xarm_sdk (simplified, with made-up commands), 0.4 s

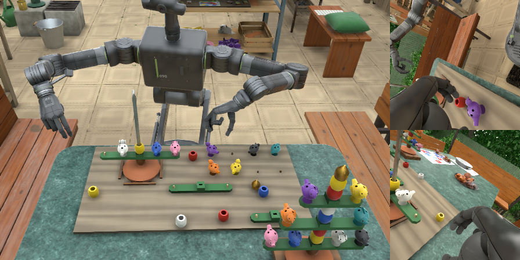R 595 -292 186, 6 24 -97, 85 50 17, 45, tips 15 17 124, 24 76 125, 6 77 125, -10 40 66, -22 39 60. L 429 251 126, 39 -10 -92, 23 97 -1, 53, tips 15 -13 124, 24 -81 125, 6 -81 125, -10 -40 66, -21 -39 59. Base. Camera 1520 297 999, -77 -10 -63, -14 99 2
right.set_servo_cartesian([595.1, -292.1, 185.8, 169.9, -9.9, 122.2])
right.set_gripper_position(394)
right.move_thumb(15.3, 17.0, 124.2)
right.move_index(24.1, 76.4, 125.1)
right.move_middle(6.4, 76.6, 125.1)
right.move_ring(-9.8, 40.1, 65.6)
right.move_little(-21.5, 39.3, 59.5)
left.set_servo_cartesian([429.2, 250.8, 125.6, -179.6, 23.6, 166.8])
left.set_gripper_position(473)
left.move_thumb(15.4, -12.9, 123.9)
left.move_index(23.9, -81.4, 125.0)
left.move_middle(5.9, -81.3, 125.2)
left.move_ring(-9.5, -40.3, 65.8)
left.move_little(-21.3, -39.3, 59.4)
base.move(0.0, 0.0, 0.0)

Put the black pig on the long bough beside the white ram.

right.set_servo_cartesian([595.2, -291.9, 185.6, 169.9, -9.8, 122.2])
right.move_thumb(15.4, 16.9, 124.2)
right.move_index(24.1, 76.5, 125.1)
right.move_middle(6.5, 76.7, 125.1)
right.move_ring(-9.8, 40.1, 65.7)
right.move_little(-21.3, 39.4, 59.6)
left.set_servo_cartesian([410.6, 350.7, 103.2, -180.0, 23.8, 160.3])
left.set_gripper_position(476)
left.move_thumb(15.4, -12.7, 123.9)
left.move_index(23.9, -81.6, 125.0)
left.move_middle(5.9, -81.5, 125.2)
left.move_ring(-9.5, -40.3, 65.3)
left.move_little(-20.9, -39.5, 58.6)
